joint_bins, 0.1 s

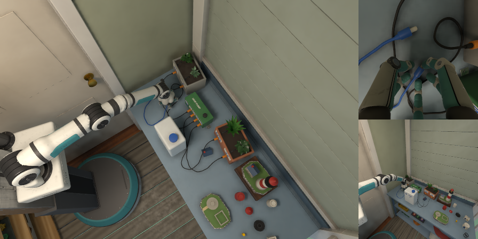R joints -22 90 36 7 44 78, 744 299 23, 12 14 -98, 50 -86 -6, 38, tips 0 -27 147, 26 -8 147, 16 22 146, -16 22 147, -26 -8 147. Torso joints 874. Base. Camera 662 -334 1474, 7 32 -95, 95 -32 -4

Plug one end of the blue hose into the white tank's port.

128 129 127 129 128 127 62 128 128 128 128 128 128 128 128 128 128 128 128 128 128 128 128 128 128 128
